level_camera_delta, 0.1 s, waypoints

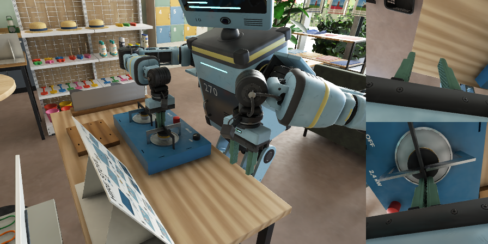R -91 497 933, 0 100 0, -87 0 -49, 3. L 153 398 531, 1 100 -1, -57 1 82, 46. Base. Camera 614, 0 46 89, 100 0 0

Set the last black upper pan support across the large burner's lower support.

R500502500499500500527 L500500500499501500500 B500501500
